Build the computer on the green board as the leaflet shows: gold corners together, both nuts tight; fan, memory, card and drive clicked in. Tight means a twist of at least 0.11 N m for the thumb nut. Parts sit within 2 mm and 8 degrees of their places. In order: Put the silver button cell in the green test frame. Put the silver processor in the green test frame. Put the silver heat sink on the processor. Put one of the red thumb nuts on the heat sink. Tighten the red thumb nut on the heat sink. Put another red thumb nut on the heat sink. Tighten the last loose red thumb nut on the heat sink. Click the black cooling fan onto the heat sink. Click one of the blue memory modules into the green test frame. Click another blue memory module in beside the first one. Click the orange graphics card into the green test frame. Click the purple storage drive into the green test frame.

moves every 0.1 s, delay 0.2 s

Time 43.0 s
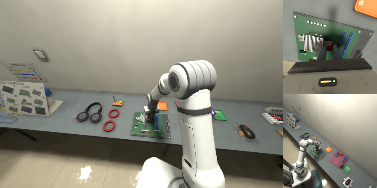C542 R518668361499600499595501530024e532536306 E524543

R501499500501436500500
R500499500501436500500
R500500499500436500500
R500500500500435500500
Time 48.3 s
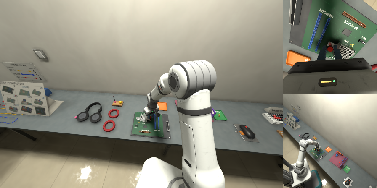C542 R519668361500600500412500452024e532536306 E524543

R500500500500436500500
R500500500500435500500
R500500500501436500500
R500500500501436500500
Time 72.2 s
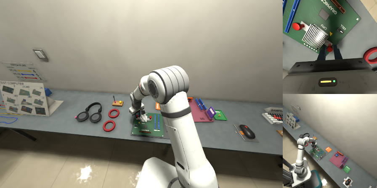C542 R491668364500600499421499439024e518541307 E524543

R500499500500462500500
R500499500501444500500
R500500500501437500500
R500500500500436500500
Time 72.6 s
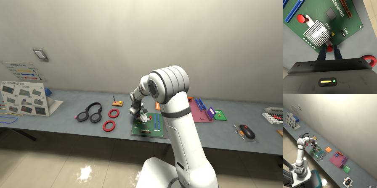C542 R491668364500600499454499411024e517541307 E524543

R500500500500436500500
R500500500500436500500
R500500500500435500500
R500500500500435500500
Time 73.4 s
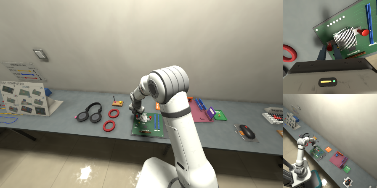C542 R491668364499600499593500464024e518541307 E524543

R500500499500435500500
R500500500500436500500
R500500500501436500500
R500500500501436500500
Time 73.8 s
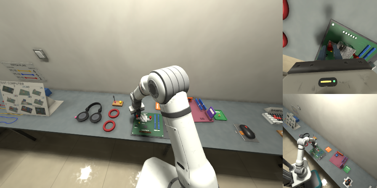C542 R491668364500600499586501550024e518541307 E524543

R500500500500436500500
R500500500500436500500
R500500500500435500500
R501499500501435500500
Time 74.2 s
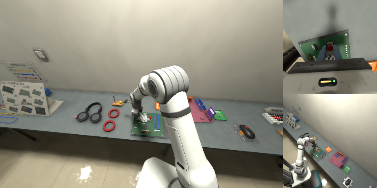C542 R491668364500600499515501599024e517541307 E524543

R500499500501436500500
R500500500500436500500
R500500500500436500500
R500500500500435501500
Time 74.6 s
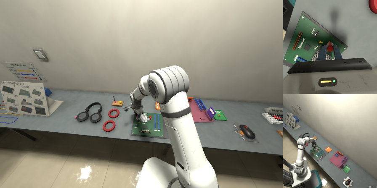C542 R491668364500600499432501573024e517541307 E524543

R500500500501435501500
R500500500501449500476
R500500500500473500500
hold
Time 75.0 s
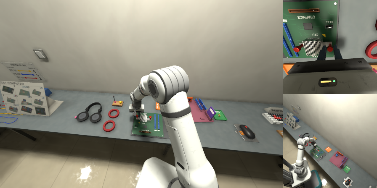C542 R491668364500600499400500493024e518541307 E524543

hold
hold
hold
R500500500500514500500
R500500500500537500500
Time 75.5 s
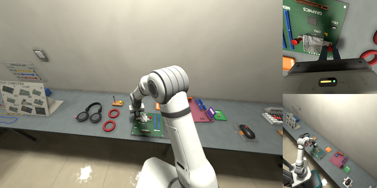C542 R491668364500600499402500480017e518541307 E524543

R500500500500556500500
R501500500500563500500
R501500500499564500500
R501500499499564500500
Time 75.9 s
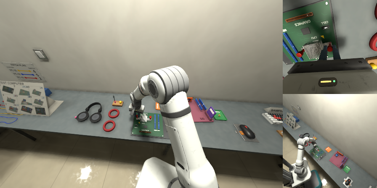C542 R491668364500600499406500534017e518541307 E524543

R501500499499565500500
R501500499499565499500
R501500499499564499500
R501499499499564500500
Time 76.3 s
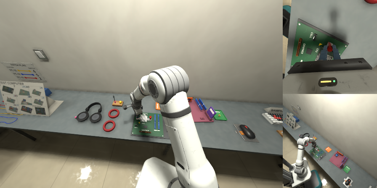C542 R490668364500600500468500595017e518541307 E524543

R501499499499564500500
R501499498499565500500
R501499498498565500500
R501499498498564500500
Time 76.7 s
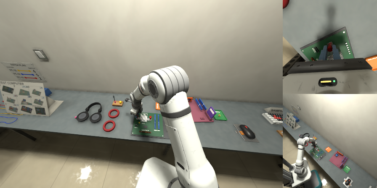C542 R490668364500600500553500585017e518541307 E524543

R501499498499564500500
R501499498499564500500
R501499498499565501500
R500499498499565501500
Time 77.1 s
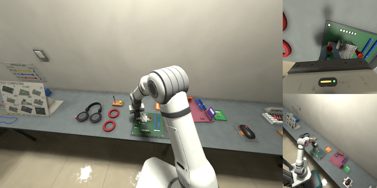C542 R491668364500600500599500511017e517541307 E524543

R500499498499565500500
R500499498499564500500
R500499498499564500500
R500499498499564500500
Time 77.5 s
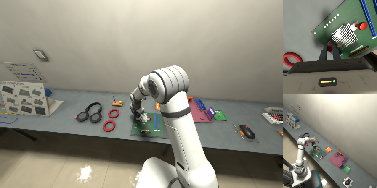C542 R491668364500600500570500429017e517541307 E524543

R500499498499565500500
R500499499499565501500
R500499499499564501500
R500499499499564500500
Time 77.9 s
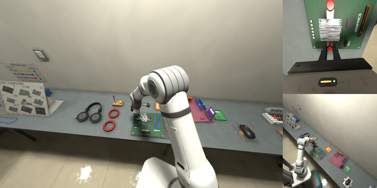C542 R491668364500600500477500403017e518541307 E524543

R500499499499551500500
R500499499499527500500
R500499500500508500500
hold
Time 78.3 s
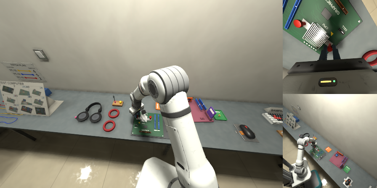C542 R491668364500600500422500437016e518541307 E524543

hold
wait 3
R500498500
hold
hold
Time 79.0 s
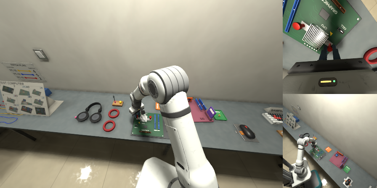C542 R491668364500600500421500439016e517541307 E524543

R500498500500500500510
R500498499500500500507
hold
hold
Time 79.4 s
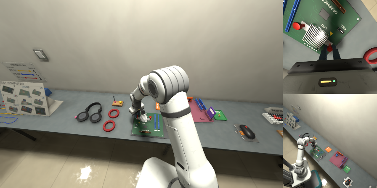C542 R491668364500600500421500439019e517541307 E524543

R500501500500487500500
R500500500500463500500
R500500500500444500500
R500500500500437500500
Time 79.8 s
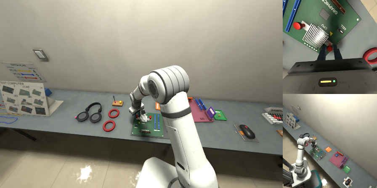C542 R491668364500600500425500434024e517541307 E524543

R500500500500436501500
R500500500500436501500
R501500500500436500500
R500500500501435500500
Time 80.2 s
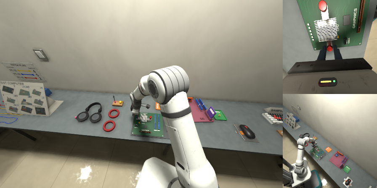C542 R491668364499600499508499400024e518541307 E524543

R500499500501435500500
R500499500500436500500
R500500500500436500500
R500500500500436500500
